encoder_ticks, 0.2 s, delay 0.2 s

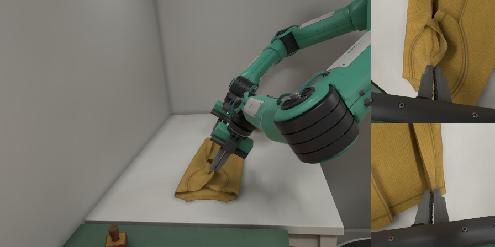R joints 73 23 -101 93 -141 61 -14, 662 -35 816, 54 11 -83, 82 16 55, 4. L joints 53 56 -82 120 27 -74 -7, 554 272 835, 55 10 -83, -81 -16 -56, 4. Torso joints 659. Base. Camera 242 1090 1259, 41 -86 -31, -91 -39 -12
2878,2314,894,3103,440,2738,1893,4,2655,2686,1117,3411,2351,1205,1971,4,659,0,0,2048

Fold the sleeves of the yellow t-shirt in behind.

2875,2315,893,3105,427,2737,1899,1,2647,2686,1114,3417,2329,1205,1982,1,659,0,0,2048
